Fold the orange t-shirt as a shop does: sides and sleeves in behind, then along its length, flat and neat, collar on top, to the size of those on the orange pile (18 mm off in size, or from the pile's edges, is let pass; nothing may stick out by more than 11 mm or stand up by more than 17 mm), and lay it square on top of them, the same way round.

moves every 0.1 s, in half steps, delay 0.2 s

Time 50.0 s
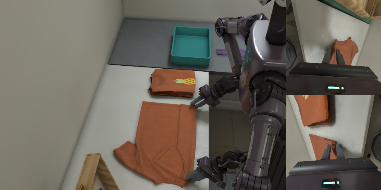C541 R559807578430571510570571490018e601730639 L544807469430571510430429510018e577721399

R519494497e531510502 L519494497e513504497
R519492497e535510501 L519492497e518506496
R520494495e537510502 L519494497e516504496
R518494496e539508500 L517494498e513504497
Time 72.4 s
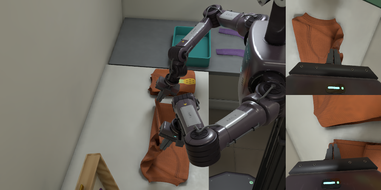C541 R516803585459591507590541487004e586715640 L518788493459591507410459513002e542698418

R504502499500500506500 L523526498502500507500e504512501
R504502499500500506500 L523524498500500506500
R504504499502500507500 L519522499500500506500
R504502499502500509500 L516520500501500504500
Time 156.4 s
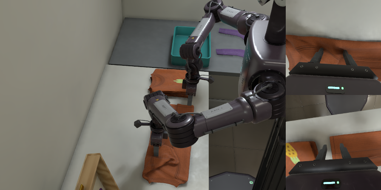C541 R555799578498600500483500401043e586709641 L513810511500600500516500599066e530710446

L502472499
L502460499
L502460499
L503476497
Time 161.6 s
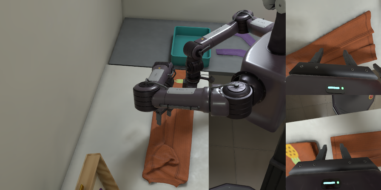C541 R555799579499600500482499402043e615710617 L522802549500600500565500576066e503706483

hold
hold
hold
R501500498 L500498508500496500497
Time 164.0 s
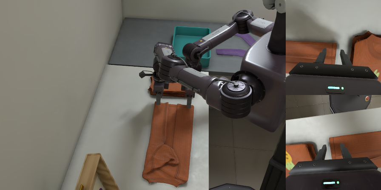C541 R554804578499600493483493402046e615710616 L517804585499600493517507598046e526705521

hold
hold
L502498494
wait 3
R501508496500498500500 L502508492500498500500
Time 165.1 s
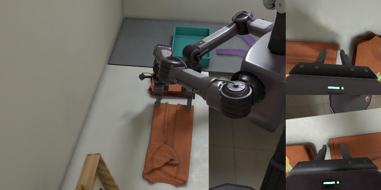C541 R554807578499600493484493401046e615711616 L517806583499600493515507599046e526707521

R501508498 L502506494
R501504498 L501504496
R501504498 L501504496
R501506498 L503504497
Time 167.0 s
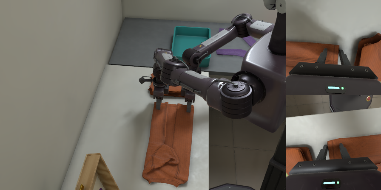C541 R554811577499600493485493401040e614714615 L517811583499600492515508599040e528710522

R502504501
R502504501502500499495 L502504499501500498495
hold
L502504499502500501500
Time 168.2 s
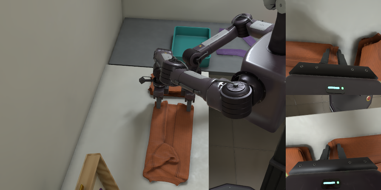C541 R554811577498600493486492401020e615714615 L517811583499600493514507599020e527710521

hold
R502506501502500501494 L502504499500500500495
hold
hold
hold
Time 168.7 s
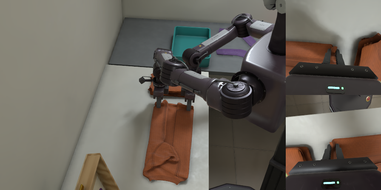C541 R554811577499600492486492401015e615714615 L517810583499600493514507599015e528710522

R504506501502500499494 L501506496502500499494
hold
L501506498
hold
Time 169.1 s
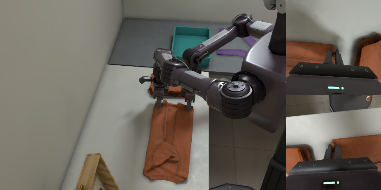C541 R554810577498600493486493401009e615714615 L517811583499600493514507599010e527710521

R504506501501500498495 L502506499500500500495
R504506501501500498495 L502506499500500500495
hold
hold
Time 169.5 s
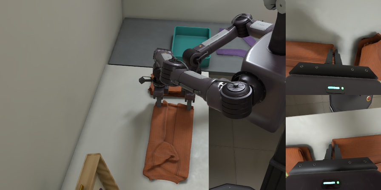C541 R554810577499600493486493401006e614714615 L517810583499600493514507599005e527710521

hold
L501506496502500501490
hold
L501506498500500500500
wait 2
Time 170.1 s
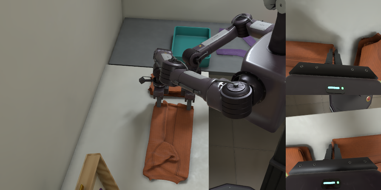C541 R554810577499600493486493401006e614714615 L517810583499600493514507599005e527710521

hold
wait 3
R504494501 L501494496
R504482501 L501480496
R502472501 L501472496
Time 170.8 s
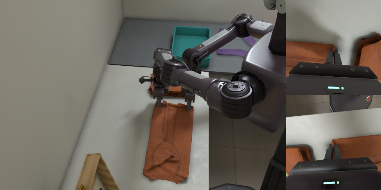C541 R554810577499600493486493401006e614714615 L517810583499600493514507599005e528710521

R502466499 L502466499
R503462503 L503460503502500501500
R503458511502500501500e502472507 L504458507e503472505
R502456515e498460508 L503456513502500501500e509470513
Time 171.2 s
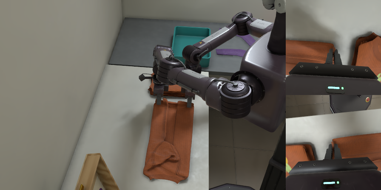C541 R554805578499600493486493401006e615711616 L517805583499600493514507599005e525706520

R504458516502500499500e496454505 L504456516502500499500e510472509
R505458514504500499500e495454503 L505456514502500499500
R505456514e501456504 L505458512
R505456514502500499500e501460502 L505456512502500501500e510498509
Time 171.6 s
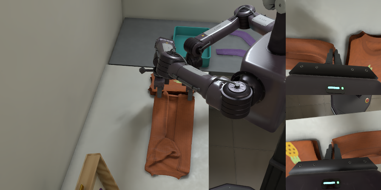C541 R555797580499600494486494401006e616703618 L517797586499600494514506599005e524700521

R505458514502500499500e502458501 L505458512504500499500e507472506
R502462509502500499500e495454496 L500462506
R503468503502500499500e491458494 L502466501
R502464501504500499500e495458495 L502464499502500499500
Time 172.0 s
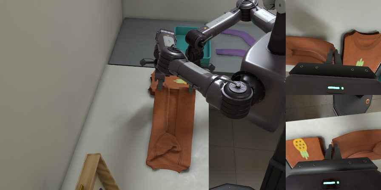C541 R555787584499600496486496401006e617693619 L518787590500600497514503599005e525694522

R499458502e496452493 L502458501504500499500e498466493
R502452501504500499500e498450491 L502454501e503462497
R501448502504500499500e500456492 L502448501504500501500e503464497
R503448503504500499500e501456490 L502446501504500499500e504464495
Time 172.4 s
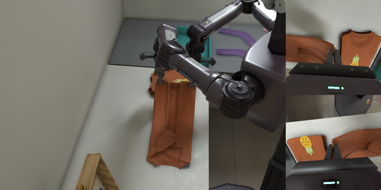C541 R556779586500600498486498401006e617683618 L518779591500600499514501599005e524687520

R501448502504500499500e502452486 L501448502504500499500e505468497
R501450502504500499500e502460486 L501452502504500499500e503474497
R501456502e502462486 L502456501e507474498
R499462502502500499500e502462486 L502462501502500499500e509474498
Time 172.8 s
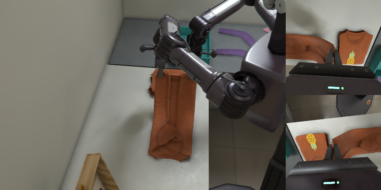C541 R556768587500600501486501401006e618672616 L518767592500600501514499599005e524679518

R502470501e499472487 L502468501
R502482499502500499500 L501482498502500501500
hold
hold
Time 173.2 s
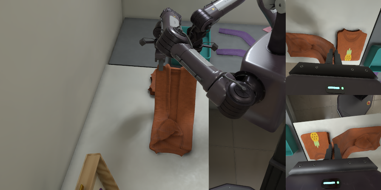C541 R556759588501600503486503401006e620664613 L519759593501600503515497599005e525672517

hold
hold
L501498496
hold
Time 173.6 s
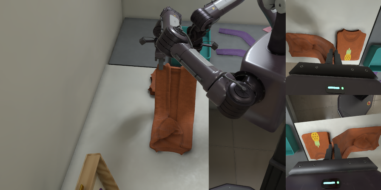C541 R556759588501600503486504401006e619664613 L519759593501600503515497599005e525672517

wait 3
R501490498 L501490496
R502480499 L503480497
R502472499 L502472499
R504468499e506478491 L504468499
R504466499e509466484 L505466497e515480504
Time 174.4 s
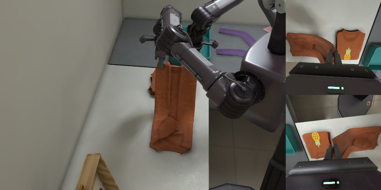C541 R556757588501600503486503401006e620663613 L519757593500600503515497599005e525671517

R502464499e508470486 L503464497e520474503
R502464499e506482491 L502466499e517480505
R502468499e505486495 L502468499
R502474499e504484493 L502472499
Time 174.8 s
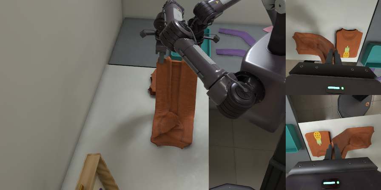C541 R557749588501600503486504401006e623657610 L519748593500600503515497599005e528666516

R502478499e505484491 L502478499
R501486498e500490492 L501486496
Re497496497
hold
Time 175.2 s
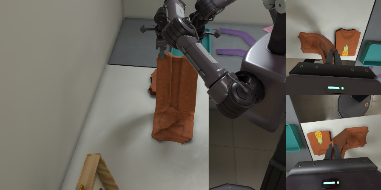C541 R557743589501600503486503401006e625653609 L520743594500600503515497599005e530663517

hold
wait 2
R502498494
hold
hold
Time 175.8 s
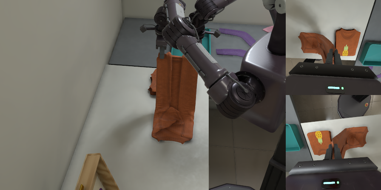C541 R557743589501600503486503401006e625653608 L519743594500600503515497599005e530663516

hold
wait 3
R501520488 L500522485
R500542477 L498544477
R497552472 L497552472
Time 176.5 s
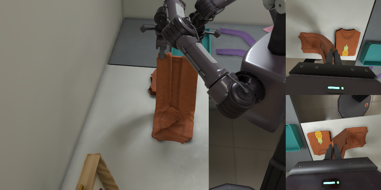C541 R557744588501600503486504401006e625653608 L519743594500600503515497599005e530663516

R497550474 L497550472
R499550475e473520501 L499550473
R499550473e469520498 L499548473
R497542464502500501500e464520494 L497542466502500501500
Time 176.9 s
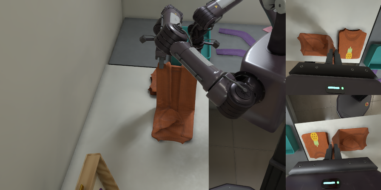C541 R556755583501600503486504401006e620658609 L519755588501600503515497599005e524667513

R495534457e461518489 L495536457504500499500
R494532455504500501500 L494530453
R494532453 L494532453502500499500
R494532453504500499500 L494532455502500499500
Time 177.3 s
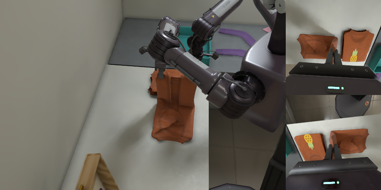C541 R555764576501600504485504401006e612662608 L518765581501600505515495599004e517670507

R495532457 L495532457504500499500
R496532460502500501500 L495532457
R496532462504500501500 L496532460504500501500
R496532462504500499500 L496532462
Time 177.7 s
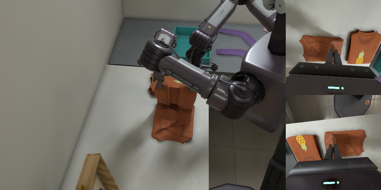C541 R554772566501600507486507401006e603666604 L516772571501600507515493599004e510673498

R496532462504500499500e460518471 L496532462504500499500e485512473
R496532462e463518469 L496532462
R498532462504500501500 L496532462504500499500
R498532462504500499500 L495532464
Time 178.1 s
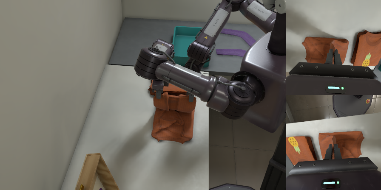C541 R552779557502599510486510402006e594670598 L515779563502600510514490598004e506676491

R495532464 L496532462504500501500
R495534465502500501500 L495532464
R497534466 L497534466
R499532466502500501500e477540477 L498534468502500499500
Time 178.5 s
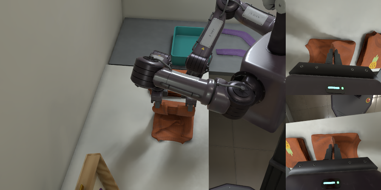C541 R551787549502599512486512402006e587676591 L514787554501599512515487598004e503679483

R498532468e479548478 L496532468
R496532468502500501500e481546478 L497532466
R498530468e483542479 L498530468e491532471
R501518480e491528487 L498518483502500501500
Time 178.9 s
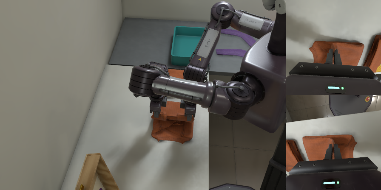C541 R550795542502599513485514402006e582684585 L513795547502599513514486598004e501684477

L500506494
hold
hold
hold
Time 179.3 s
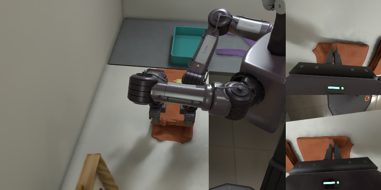C541 R549798538502599514486514402006e579690582 L512798544502599514515486598004e500688473

hold
R502500501 L502498501
L501498502
R503498503
